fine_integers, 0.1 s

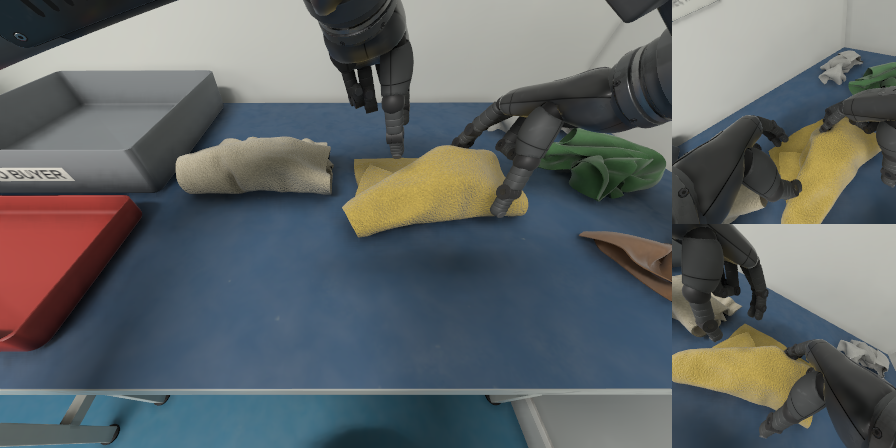R 584 -184 846, 1 26 -97, 100 7 3, 96, tips 15 -12 123, 24 106 124, 6 106 125, -10 40 66, -22 39 59. L 615 -77 891, -5 -29 -96, -99 17 0, 60, tips 15 -9 125, 23 -84 125, 7 -84 125, -10 -41 66, -21 -39 60. Base. Head 0 20. Camera 332 -1 1034, 66 0 -75, 0 -100 0
58423,-18417,84635,-20124,-21650,-2916,9600,1510,-1232,12296,2412,10575,12427,645,10614,12546,-1009,3990,6619,-2154,3895,5935,61499,-7682,89082,18685,-22241,2800,5997,1478,-908,12451,2347,-8393,12537,664,-8416,12494,-957,-4052,6647,-2107,-3882,5973,0,0,0,10,3480

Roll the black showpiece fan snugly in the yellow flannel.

57486,-18539,85610,-20066,-21542,-2743,9600,1518,-1260,12249,2406,10579,12463,637,10581,12532,-1010,3993,6635,-2101,3912,5909,61526,-7674,89068,18687,-22240,2798,5957,1484,-910,12452,2344,-8413,12537,660,-8436,12497,-959,-4056,6653,-2127,-3894,5916,-2,0,1,2,3480
